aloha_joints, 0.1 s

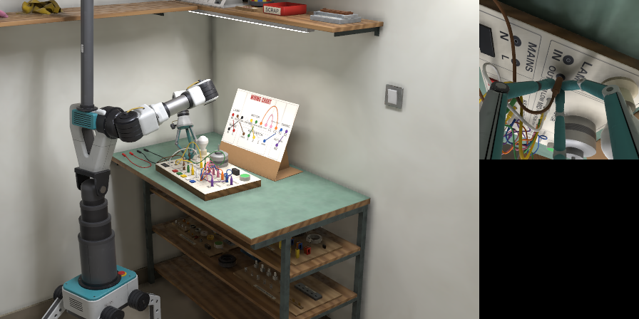R joints 113 21 -119 82 -73 96 -96, 519 -134 877, -23 -37 -90, 86 -51 -1, 4, tips 0 -13 199, 5 6 198, -3 3 198. Torso joints 274. Base. Camera -1763 -2046 1935, 77 54 -34, 58 -82 0
[1.964, 0.375, -2.078, 1.431, -1.271, 1.678, -1.681, 0.02, 0.000, -0.013, 0.199, 0.005, 0.006, 0.198, -0.003, 0.003, 0.198, 0.274, 0.000, 0.000, 0.000]

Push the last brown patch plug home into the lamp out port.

[1.978, 0.474, -2.056, 1.541, -1.304, 1.568, -1.656, 0.06, 0.000, 0.003, 0.194, -0.012, -0.008, 0.189, 0.015, -0.007, 0.189, 0.275, 0.000, 0.000, 0.000]
